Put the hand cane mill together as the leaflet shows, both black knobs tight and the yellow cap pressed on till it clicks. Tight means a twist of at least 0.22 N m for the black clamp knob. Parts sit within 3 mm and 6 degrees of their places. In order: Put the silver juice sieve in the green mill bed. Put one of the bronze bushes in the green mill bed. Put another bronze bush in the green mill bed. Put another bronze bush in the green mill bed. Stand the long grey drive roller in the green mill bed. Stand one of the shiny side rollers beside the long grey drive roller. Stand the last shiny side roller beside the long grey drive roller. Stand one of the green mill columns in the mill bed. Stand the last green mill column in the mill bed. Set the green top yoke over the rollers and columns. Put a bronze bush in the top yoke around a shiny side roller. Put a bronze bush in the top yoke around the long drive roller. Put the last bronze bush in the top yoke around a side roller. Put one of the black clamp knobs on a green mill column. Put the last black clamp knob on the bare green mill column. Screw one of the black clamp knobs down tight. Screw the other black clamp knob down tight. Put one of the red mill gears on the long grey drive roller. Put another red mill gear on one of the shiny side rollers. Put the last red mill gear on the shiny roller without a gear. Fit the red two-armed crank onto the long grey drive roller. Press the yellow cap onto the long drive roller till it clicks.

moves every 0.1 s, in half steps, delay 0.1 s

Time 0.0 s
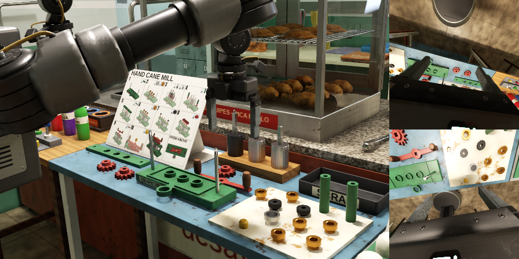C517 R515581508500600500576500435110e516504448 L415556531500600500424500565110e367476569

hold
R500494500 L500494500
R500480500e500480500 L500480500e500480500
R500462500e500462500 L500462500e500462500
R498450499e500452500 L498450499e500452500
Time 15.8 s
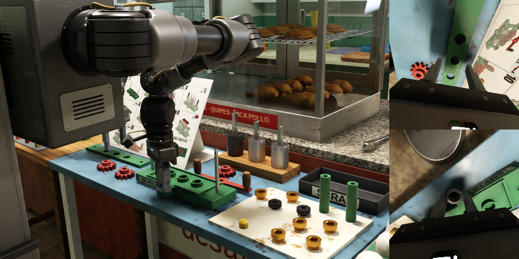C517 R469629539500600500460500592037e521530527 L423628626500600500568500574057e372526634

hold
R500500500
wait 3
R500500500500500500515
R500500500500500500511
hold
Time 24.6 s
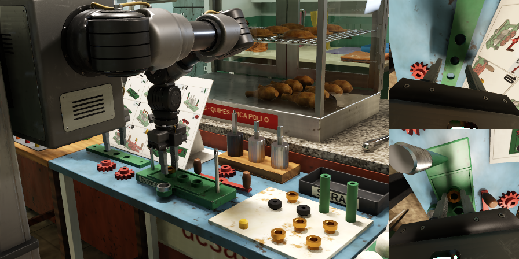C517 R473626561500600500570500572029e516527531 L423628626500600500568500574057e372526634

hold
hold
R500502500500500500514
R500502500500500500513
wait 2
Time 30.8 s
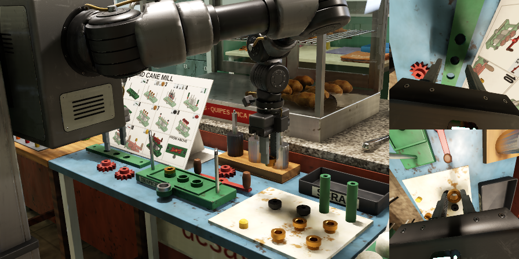C517 R538606529500600500570499572030e555510476 L423628626500600500568500574057e372526634

R398450544
R398460544
R394476545
R391492546
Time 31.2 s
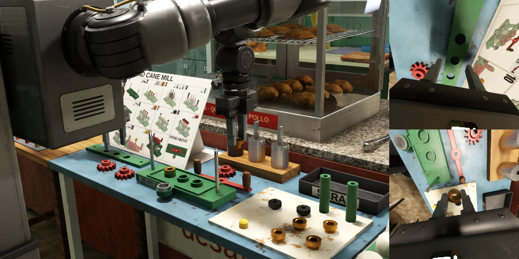C517 R517597537500600500570500572030e549503489 L423628626500600500568500574057e372526634

R391514546
R398534544e444526592
R406558540e442542588
R419572535
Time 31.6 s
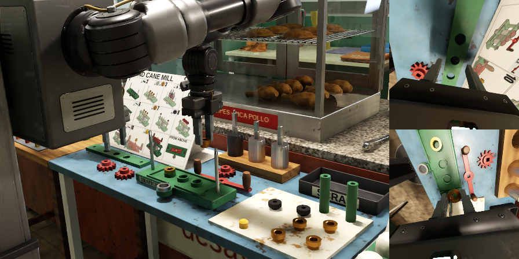C517 R496601546500600500570500572030e539505508 L423628626500600500568500574057e372526634

R437578527
R452574519
R470560511
R482540505
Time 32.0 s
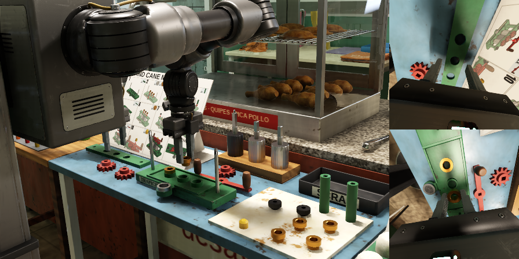C517 R484616551500600500570500572030e529518521 L423628626500600500568500574057e372526634

R492520503
R497506500
hold
hold
R500508500
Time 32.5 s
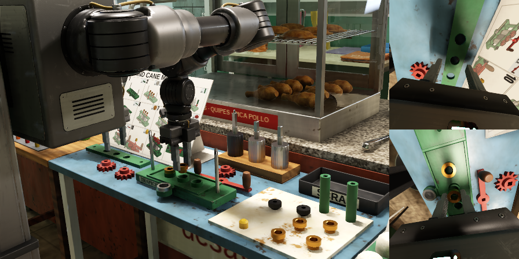C517 R482620552500600500570500572030e527522523 L423628626500600500568500574057e372526634

R500514500
R500518500
R500516500
R500516500
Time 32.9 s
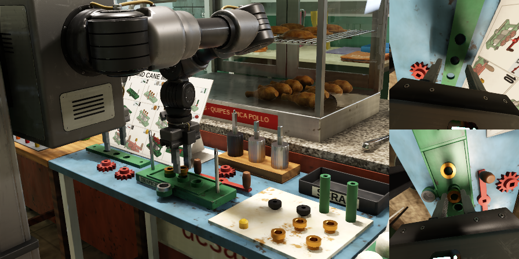C517 R482622552500600500570500572030e527524523 L423628626500600500568500574057e372526634

R500516500
R500514500
R498510499
R500506500
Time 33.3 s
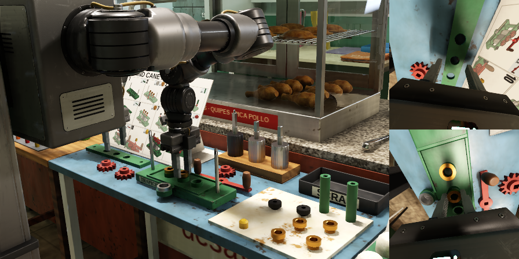C517 R482626552500600500570500572030e526527523 L423628626500600500568500574057e372526634

R500502500
hold
hold
R500500500
hold
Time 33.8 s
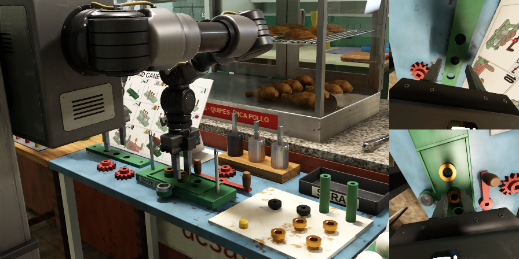C517 R482626552500600500570500572030e526527523 L423628626500600500568500574057e372526634

hold
hold
R500500500500500500514
R500500500500500500512
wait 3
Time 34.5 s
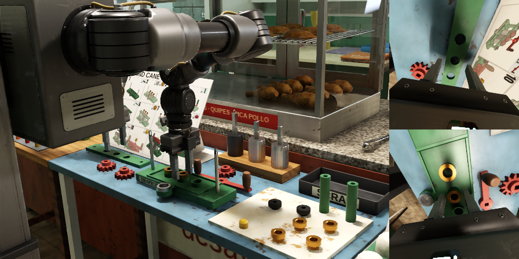C517 R482626552500600500570500572042e526527523 L423628626500600500568500574057e372526634

R500490500
R501478498500500500508
R505460491
R509446484
R518426473
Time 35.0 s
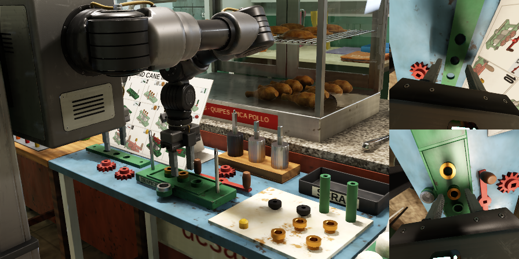C517 R483622552500600500570500572050e527524522 L423628626500600500568500574057e372526634

R527412463
R535406451e542420449
R541408441e540408439
R549422429e540406426
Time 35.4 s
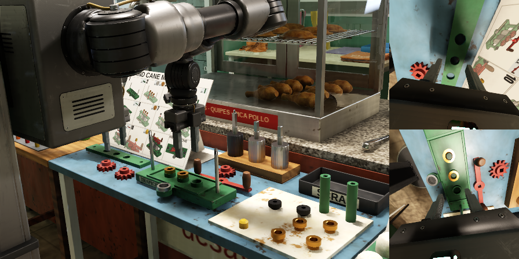C517 R488605545500600500570500572050e534511515 L423628626500600500568500574057e372526634

R555438418e545424412
R562466408e551460402
R569490403
R569516403
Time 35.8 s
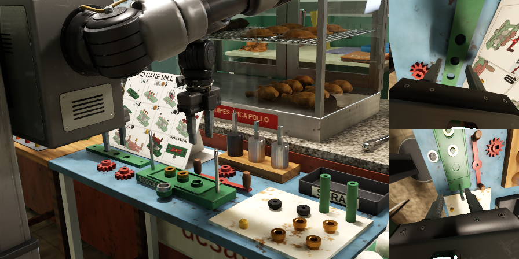C517 R498593529500600501570499572050e543497498 L423628626500600500568500574057e372526634

R566532406
R563546409
R561554412
R559560414
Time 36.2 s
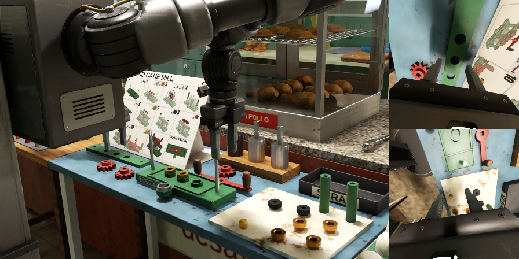C517 R512598510500600500570500572050e554503475 L423628626500600500568500574057e372526634

R558564415
R560566417
R558566418
R554560423
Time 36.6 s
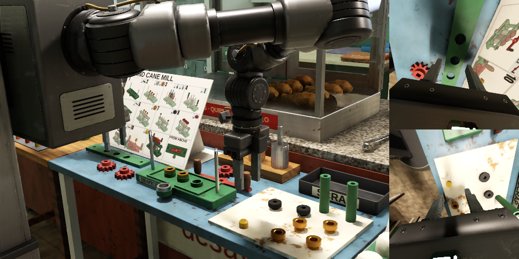C517 R524611493500600500570500572050e558515452 L423628626500600500568500574057e372526634

R550552427
R541538441
R531524453
R518512473
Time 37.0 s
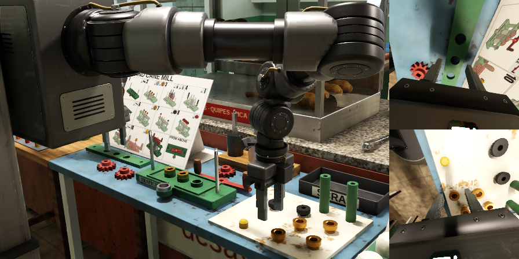C517 R534622479500600500570500572050e556522431 L423628626500600500568500574057e372526634

hold
hold
hold
hold
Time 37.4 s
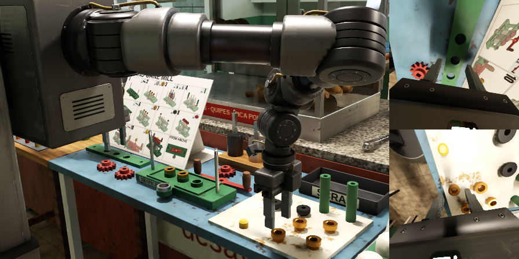C517 R536623475500600500570500572050e555523426 L423628626500600500568500574057e372526634

R500514500
R501528498
R501536498
R500532500500500500491
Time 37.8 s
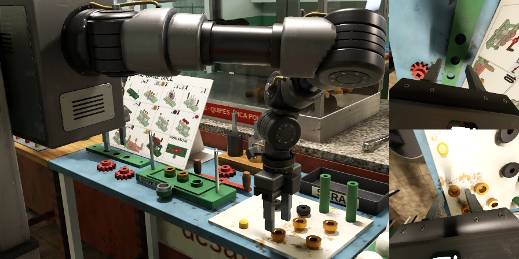C517 R536626475500600500570500572050e555525427 L423628626500600500568500574057e372526634

R499524502
R500514500
R500506500
R500502500
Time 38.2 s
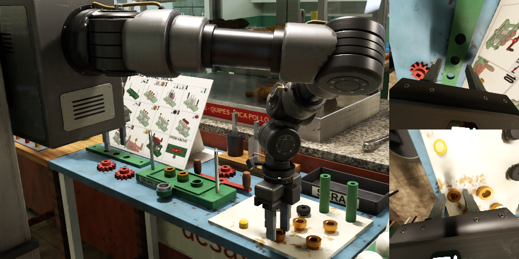C517 R536631475500600500570500572041e555527428 L423628626500600500568500574057e372526634

hold
R500500500500500500460
hold
hold
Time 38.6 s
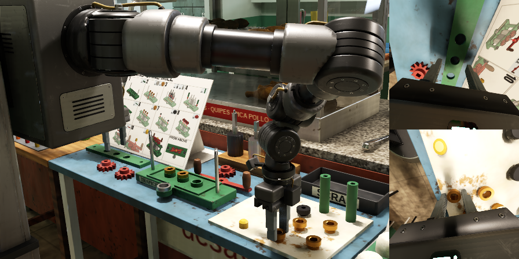C517 R536631475500600500570500572030e555528428 L423628626500600500568500574057e372526634

hold
hold
hold
R500490500
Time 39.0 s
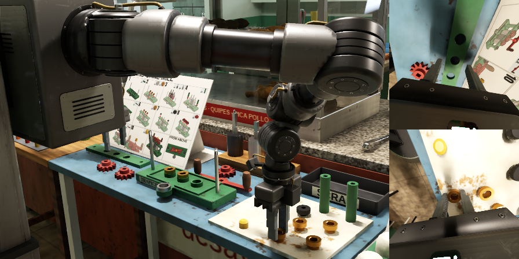C517 R536631475500600500570500572029e555528428 L423628626500600500568500574057e372526634

R497480503
R488470516
R475464534500502500500
R465452555500506500500
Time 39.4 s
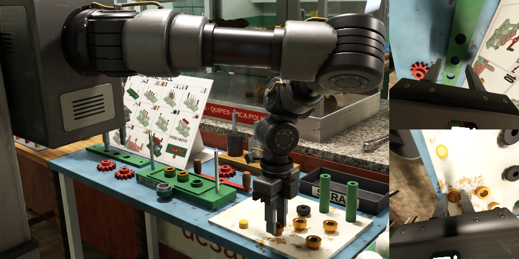C517 R535627477500600500570500572029e555526429 L423628626500600500568500574057e372526634

R456442568500510500500
R451434574500512500500
R449430577500512500500e506450612
R447428579499512502500
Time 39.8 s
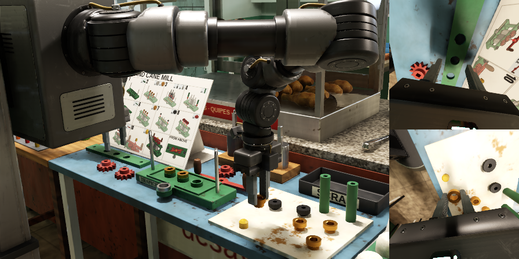C517 R526615491500600501575499567029e558521444 L423628626500600500568500574057e372526634

R446428580499514502500
R445430582500514500500
R446434583500514500500e469426611
R445440585500512500500e459418610
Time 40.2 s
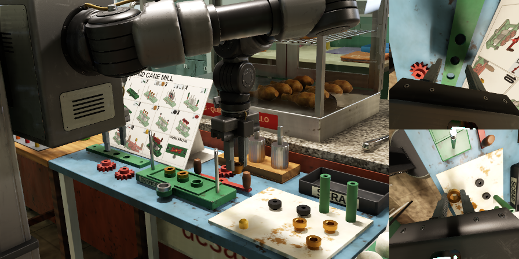C517 R515601507500600500580500559029e557510467 L423628626500600500568500574057e372526634

R442444588500512500500e455430604
R438458592500512500500e450454603
R436476595502514501500e447478600
R441510589502514501500e451510595
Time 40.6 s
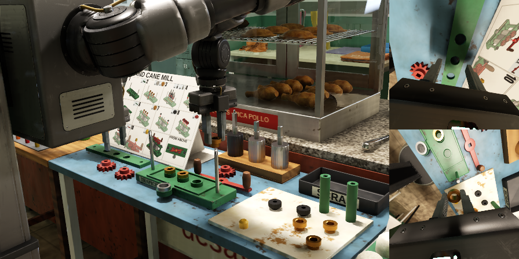C517 R503591525501600500585500552029e547496489 L423628626500600500568500574057e372526634

R447544582502514501500e455540591
R459580562500512500500e462564581
R473600543500512500500e474582560
R486600522502510501500e491592532
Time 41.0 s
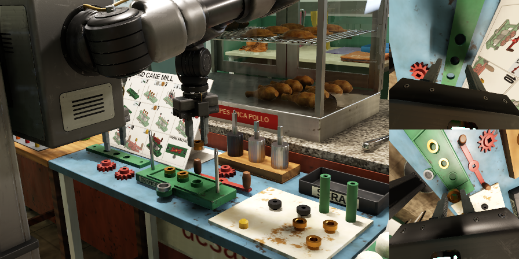C517 R493602540500600499590500544029e538502508 L423628626500600500568500574057e372526634

R495590509503508500500e497586516
R499570502e499566507
R501548498
R501524498
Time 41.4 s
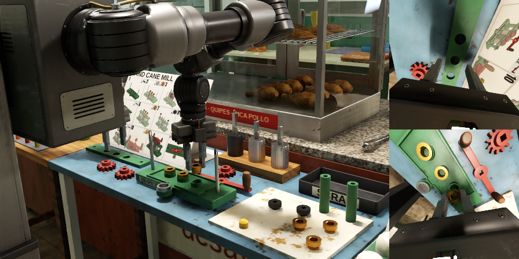C517 R492618543500600500592500540029e536518513 L423628626500600500568500574057e372526634

hold
hold
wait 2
R500506500
R500514500
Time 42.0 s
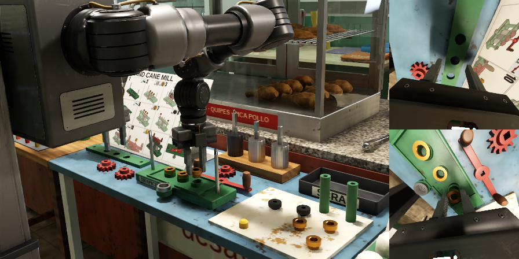C517 R492620543500600500592500540029e536521513 L423628626500600500568500574057e372526634

R500518500
R500516500
R500516500
R498516499
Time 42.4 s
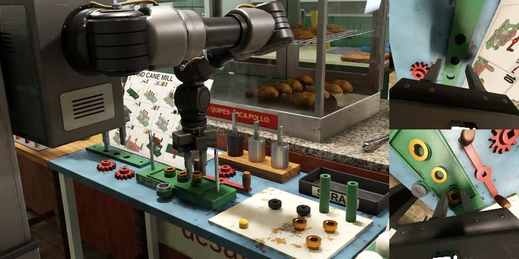C517 R492623543500600500592500540029e536524513 L423628626500600500568500574057e372526634

R500514500
R500512500
R500508500
hold
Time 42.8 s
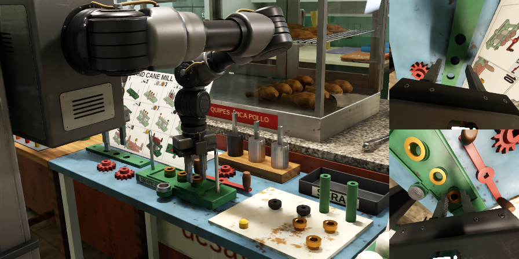C517 R492626543500600500592500540029e536526513 L423628626500600500568500574057e372526634

hold
R500500500
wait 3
R500500500500500500515
R500500500500500500513
hold
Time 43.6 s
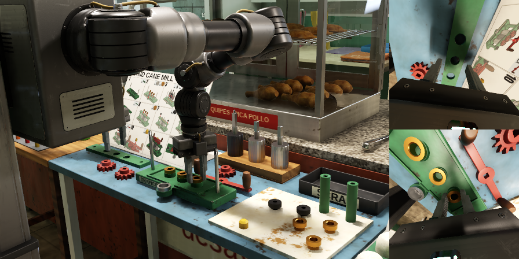C517 R492626543500600500592500540029e536526513 L423628626500600500568500574057e372526634

hold
R498496499
R498486499
R503472505500500500493
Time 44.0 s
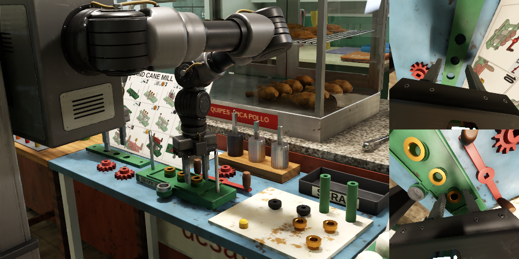C517 R492626543500600500592500540042e536526513 L423628626500600500568500574057e372526634

R511460518500498500500
R519450536500494500500
R529440552500488500500
R537432564500484500500
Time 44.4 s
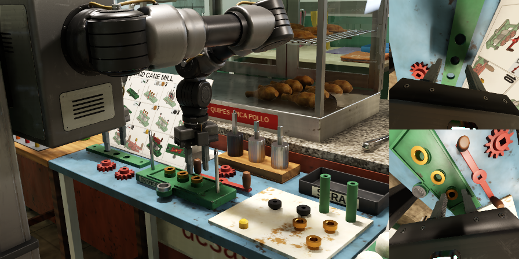C517 R494619546500600500591500541035e536520513 L423628626500600500568500574057e372526634

R540426572500482500500
R541430575500482500500e478440516
R542432579500482500500
R545436582500482500500
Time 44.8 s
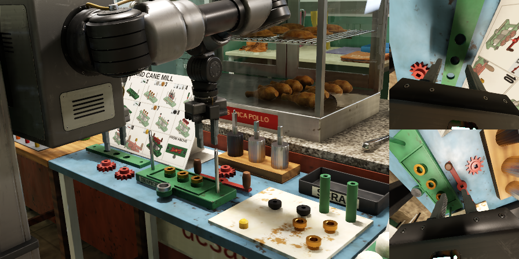C517 R502605560500600500586500552035e533509515 L423628626500600500568500574057e372526634

R547438583500482500500
R548446585500482500500
R551452590501482498500
R550462589501484498500
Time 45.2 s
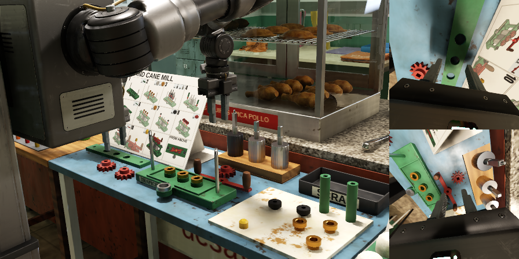C517 R511592577499600500578501562035e526501521 L423628626500600500568500574057e372526634

R548474585500486497500
R542488574500488497500
R532500557501492498500e414536553
R523504541e439536537
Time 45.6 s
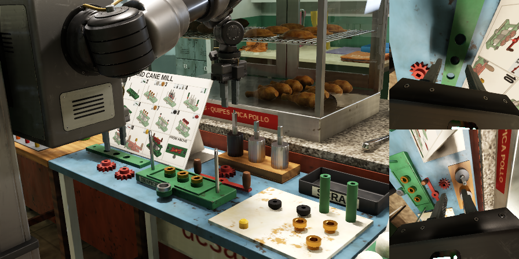C517 R520587594500600499571501570035e509503534 L423628626500600500568500574057e372526634

R511504520e469526521
hold
hold
hold
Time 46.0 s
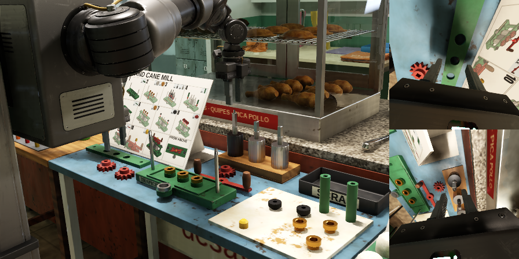C517 R523587599500600500570500571035e500508539 L423628626500600500568500574057e372526634

R500516500500498500500
R502530501
R502542501500498500500
R502546501
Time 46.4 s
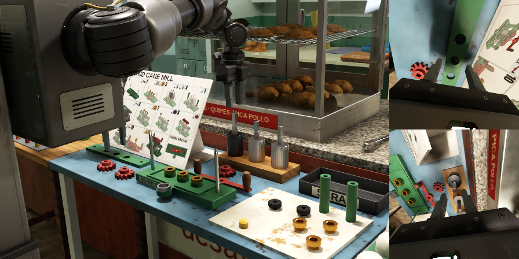C517 R523590599500600500570500572035e500510539 L423628626500600500568500574057e372526634

R500548500
R500544500
R500538500
R500530500500500500485
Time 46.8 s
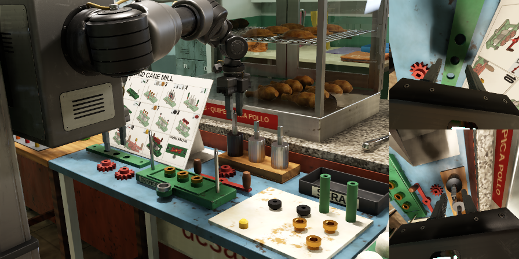C517 R523599599500600500569500572035e500517540 L423628626500600500568500574057e372526634

R500522500
R501512498
R500506500
R500502500
